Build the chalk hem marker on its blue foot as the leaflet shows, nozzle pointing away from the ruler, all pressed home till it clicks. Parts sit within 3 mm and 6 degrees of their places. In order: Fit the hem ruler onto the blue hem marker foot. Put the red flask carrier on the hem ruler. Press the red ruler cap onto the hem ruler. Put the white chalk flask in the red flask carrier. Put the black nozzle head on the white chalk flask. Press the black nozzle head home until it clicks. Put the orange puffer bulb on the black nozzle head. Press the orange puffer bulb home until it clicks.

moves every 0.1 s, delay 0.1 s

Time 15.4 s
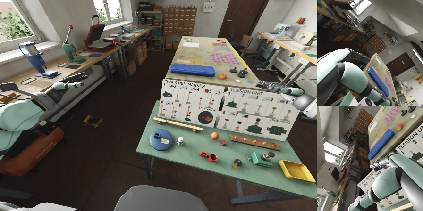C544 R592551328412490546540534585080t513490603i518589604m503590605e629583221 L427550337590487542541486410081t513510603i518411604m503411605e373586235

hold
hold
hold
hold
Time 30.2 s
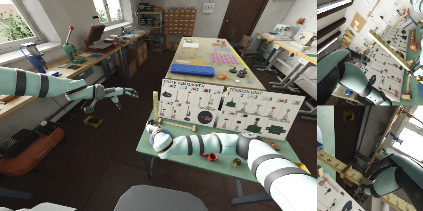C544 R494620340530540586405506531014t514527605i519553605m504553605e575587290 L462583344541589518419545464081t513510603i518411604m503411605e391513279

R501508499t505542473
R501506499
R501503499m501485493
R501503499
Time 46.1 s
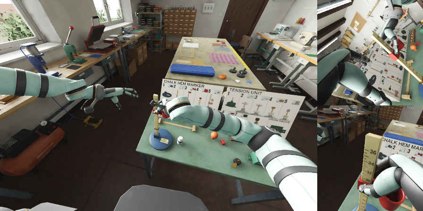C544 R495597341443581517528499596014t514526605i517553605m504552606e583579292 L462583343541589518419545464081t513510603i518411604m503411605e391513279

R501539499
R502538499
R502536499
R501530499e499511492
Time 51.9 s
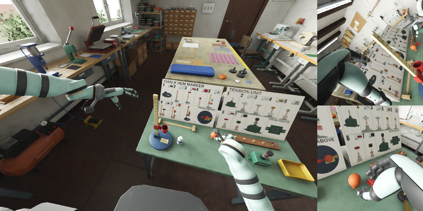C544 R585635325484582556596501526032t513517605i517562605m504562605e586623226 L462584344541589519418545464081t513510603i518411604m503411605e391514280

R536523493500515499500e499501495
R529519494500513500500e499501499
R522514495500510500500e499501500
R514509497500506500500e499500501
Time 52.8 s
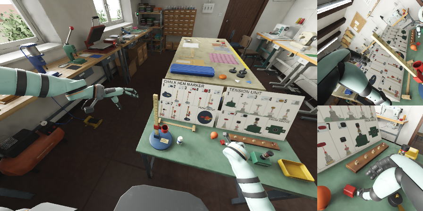C544 R602647323500582558600500501032t513517605i517562605m504562605e585623223 L462583344541589519419545464081t513510603i518411604m503411605e391514280

hold
R500499499
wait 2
R499505506
R499511513
R500515517500501501500
R500518517
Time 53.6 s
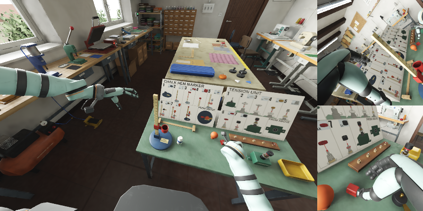C544 R602650326500582558600500501032t513517605i517562605m504562605e585623226 L462583344541589519418545464081t513510603i518411604m503411605e391514280

R500517512e502498513
R500515507500500500500e503498508
R500512503e502499505
R500509501
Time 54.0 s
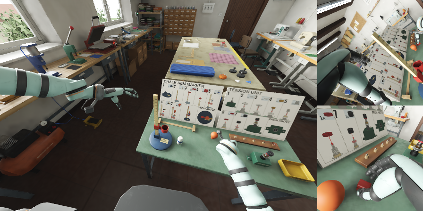C544 R602658331500582557600500500032t513517605i517562605m504562605e585623232 L462584344541589518418545464081t513510603i518411604m503411605e391513280

R500505500
hold
hold
Rt500507500i500495500m500494500
Rt500510500i500490500m500490500
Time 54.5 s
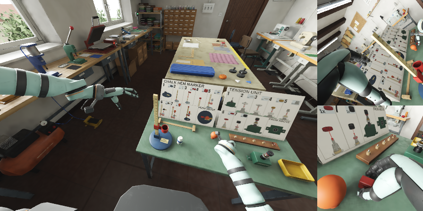C544 R602661332500582557600500500032t513517605i517562605m504562605e585623233 L462583344541589519418545464081t513510603i518411604m503411605e391513280

hold
hold
hold
Rt500505499i501497499m500497499
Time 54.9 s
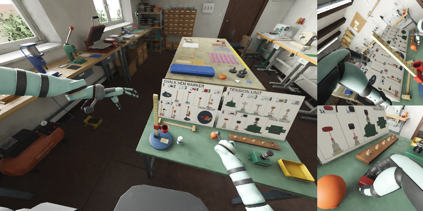C544 R602661332500582557600500500016t513525605i517554606m504554606e585623233 L462583344541589519418545464081t513510603i518411604m503411605e391513280

Rt501507499i501496499
Rt501509498m500496499
Rt501510497i500495498
Rt500511496i499495498m499495498
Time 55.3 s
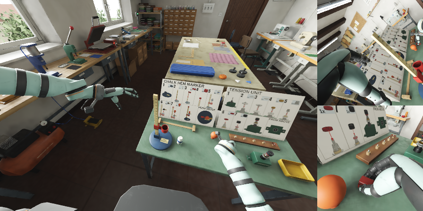C544 R602661332500582557600500500014t514526605i519553606m504553605e585623233 L462583344541589519418545464081t513510603i518411604m503411605e391513280

Rt500512496i498494498
hold
R501496499
R501486499500498500500
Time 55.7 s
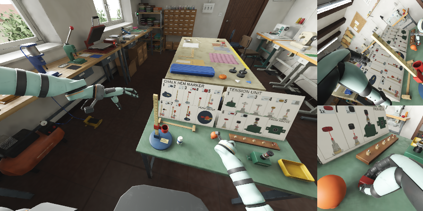C544 R602661332500582557600500500013t514527604i517553605m502552605e585623233 L462583344541589519418545464081t513510603i518411604m503411605e391513280

R499474499500496500500
R494463499500493500500e506497498
R488455500500491500500e507497500
R479455501500488500500e504498503
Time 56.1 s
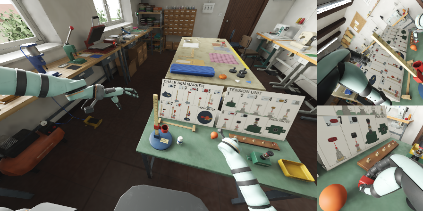C544 R601650332496582557600500506013t514527604i517553605m502552605e587622231 L462584344541589518418545464081t513510603i518411604m503411605e391514280

R471457502500486500500e500499506
R466459503500485500500e497500510
R464460503500485500500e495500513
R464460502500485501500e493500517
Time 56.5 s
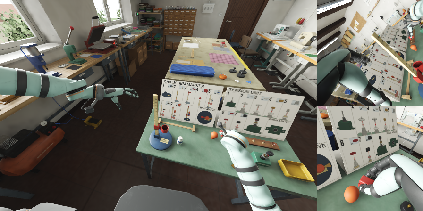C544 R589632333485582555597500526013t514527604i517553605m502552605e587622234 L462584344541589519418545464081t513510603i518411604m503411605e391514280

R464460502500485501500e491499521
R463460503500485500500e488499525
R463460503500485500500e484498528
R463461502500485501500e480496530
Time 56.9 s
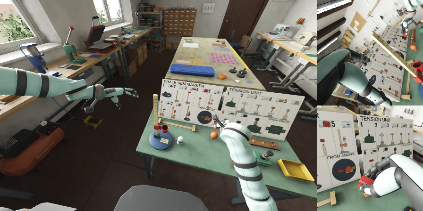C544 R572614334473582550588500547013t514527604i517553605m502552605e583622243 L462584344541589518418545464081t513510603i518411604m503411605e391514280

R462461502500485501500e479494532
R462462503500486500500e489488535
R462462503500486500500e499482538
R463462502500486500500e501478539
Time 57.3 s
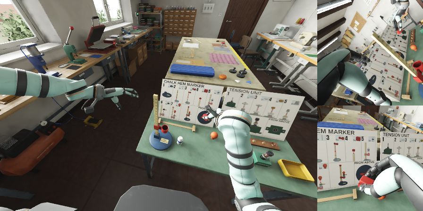C544 R555598335463582543576500565013t514527604i517553605m502552605e575618257 L462584344541589519419545464081t513510603i518411604m503411605e391514280

R463463502500486501500e496476539
R462463502500486501500e498471538
R461463502500486501500e500467538
R461462502500485501500e505461537
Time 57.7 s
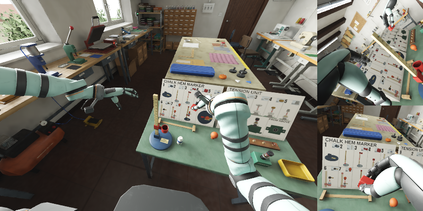C544 R537582336455582534560500580013t514527604i517553605m502552605e574607274 L462584344541589518418545464081t513510603i518411604m503411605e391514279

R461464502500486501500e511454536
R461467503500487501500e509452531
R462471503500488501500e494462524
R461479504500491501500e478478517
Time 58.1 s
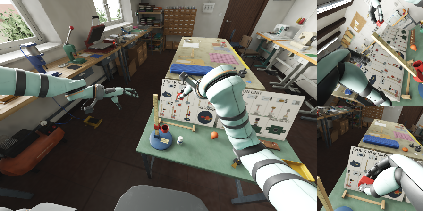C544 R519567337449582524542500591013t514527604i517553605m502552605e577588290 L462583343541589518419545464081t513510603i518411604m503411605e391513279

R461489505500494501500
R463496506500496501500e481488509
R468501506500497501500e488489506
R479505504e496493503
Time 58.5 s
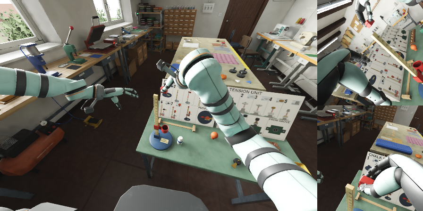C544 R502561340447583518532500595013t514527604i517553605m502552605e568579296 L462584343541589519419545464081t513510603i518411604m503411605e391513279

R489507501e504495502
R496505500e505498501
hold
hold
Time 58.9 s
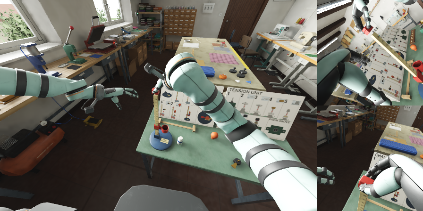C544 R495564341446582517531500595013t514527604i517553605m502552605e567576297 L462584343541589518418545464081t513510603i518411604m503411605e391513279

hold
R501500498502498501500
R501501498504496501500
R502501499504496500500
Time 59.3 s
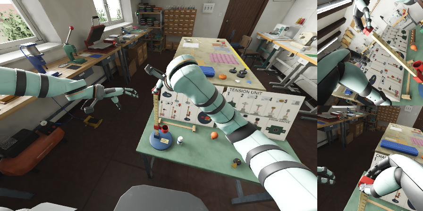C544 R495565341445582518529499596013t514527604i517553605m502552605e568577297 L462584343541589518419545464081t513510603i518411604m503411605e391513279

R502502499504496500500
R501504498
R501505498
R501506499
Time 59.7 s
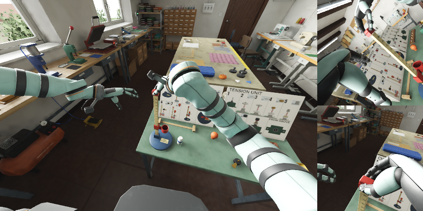C544 R495567341444581519525494597013t514527604i517553605m502552605e569580295 L462584343541589518418545464081t513510603i518411604m503411605e391513279

R501505499
R501502499
hold
hold
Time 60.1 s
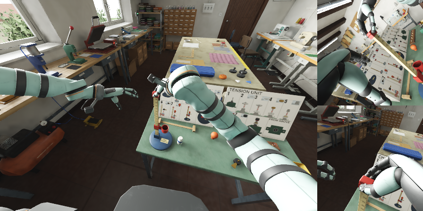C544 R495569341444581519525495597013t514527604i517553605m502552605e570582294 L462584344541589519419545464081t513510603i518411604m503411605e391513279

hold
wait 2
R502498498
hold
hold
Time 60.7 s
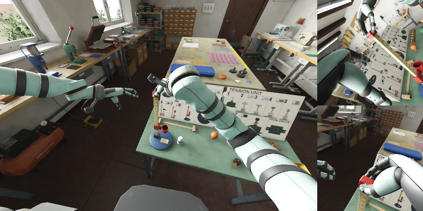C544 R495569341444581519525495597013t514527604i517553605m502552605e570582294 L462584344541589518419545464081t513510603i518411604m503411605e391513279

hold
Rt501516495i501490497m502495498
R501499498t503531485i500479491m502489495
Rt506541474i499471485m502484492
R501499499i499472485
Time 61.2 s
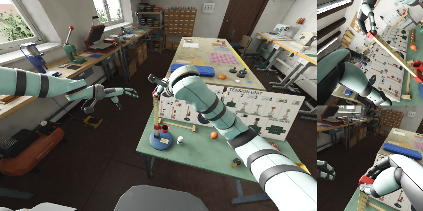C544 R495569341444581519525495597012t514528604i518553605m503552605e570582294 L462584344541589518419545464081t513510603i518411604m503411605e391513279

Rt505540474i499472485
R501499499
hold
R501500499
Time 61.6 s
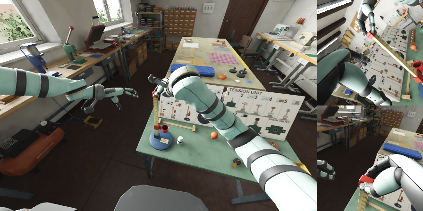C544 R495569341444581519525495597011t515529604i518553605m505552605e570582294 L462583344541589519419545464081t513510603i518411604m503411605e391513279

R500501499
R500502499
R500503499
R500504500
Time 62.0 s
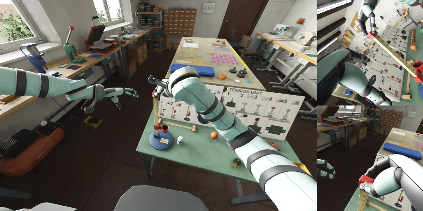C544 R495570341444581519525495597011t515529604i518553605m505552605e570583294 L462583344541589519419545464081t513510603i518411604m503411605e391513280

R499506500
R499507500
R498507500
hold
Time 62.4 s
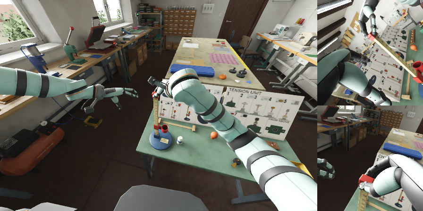C544 R495570342444580519525494597011t516529604i518553605m506552605e570583294 L462583344541589519418545464081t513510603i518411604m503411605e391514280

R498505500
R499501500
R500498500
R500495499
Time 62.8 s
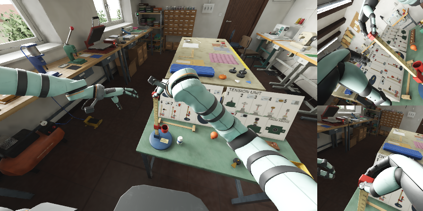C544 R495570342444581519525494597011t516529604i518553605m506552605e570583294 L462584344541589519418545464081t513510603i518411604m503411605e391514280

R501493499
hold
hold
hold
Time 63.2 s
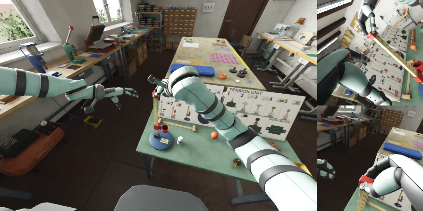C544 R495570341444581518525495597011t514529604i518553605m505552605e570582294 L462584343541589518419545464081t513510603i518411604m503411605e391513279

R501496498t504532483i499478490m499488495
R501498498t501512496i500492497m499496498
Rt500499500i500501500m500501500
Rt500499500i501501500m501501500
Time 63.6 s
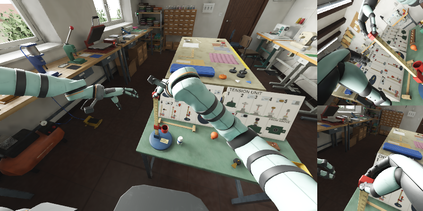C544 R495570341444581519525495597012t515528604i517553605m504553605e570582294 L462583343541589519419545464081t513510603i518411604m503411605e391513279

Rt500499500i500502500m501502500
Rt500499500i500502500m501502500
Rt500494500i500506500m500506500
Rt499489499i500509500m499509500
Rt499491500i500506500m498506500
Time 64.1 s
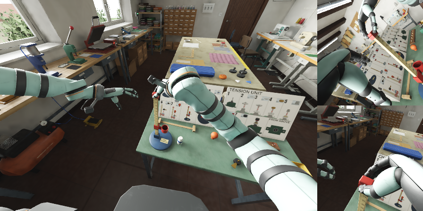C544 R495570341444581519525495597022t514523605i518558605m506557605e570582294 L462584344541589519419545464081t513510603i518411604m503411605e391513279

Rt499495500i500502500
R503498498t499498500i500501500m499501500
R511495496t499494500i500506500m500507500
R519492492m500507500
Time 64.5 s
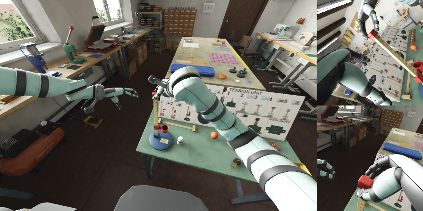C544 R496569341444581519525495597034t513516604i518563605m504562605e570582294 L462584343541589518419545464081t513510603i518411604m503411605e391513279

R526490490
R530490489t500497500
R533499488i500501500
R534511489499501500500
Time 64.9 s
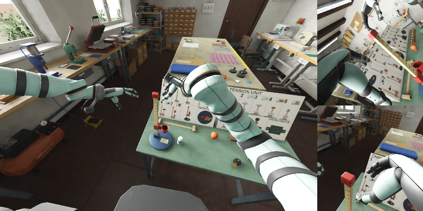C544 R507566337444581519525494597045t512510604i518568605m504569605e578582292 L462583343541589518419545464081t513510603i518411604m503411605e391513279

R530526491498502500500e522525476
R525538493498502499500e516533470
R523543494499503499500
R521544494499503500500
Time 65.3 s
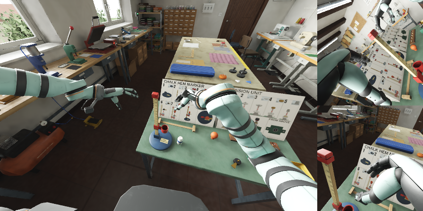C544 R520580334445581519527496596046t513510604i518569605m504569605e588593282 L462584344541589519419545464081t513510603i518411604m503411605e391514279

R520544494499502500500
R520545495499502499500
R518545495499503499500
R517545495499503500500
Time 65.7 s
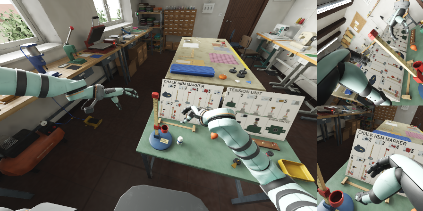C544 R528600332446582520531497595046t513510604i518569605m504569605e595605265 L462584344541589519419545464081t513510603i518411604m503411605e391514280

R517545495499502500500
R517545495499502500500
R515544496499502500500
R514542496499502500500
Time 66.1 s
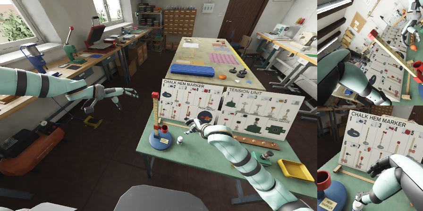C544 R536621331446582520534499594046t513510604i518569605m504569605e599611250 L462584344541589519419545464081t513510603i518411604m503411605e391514280

R512537496
R509530497500501500500
R506521498e502501492
R504513498500501500500
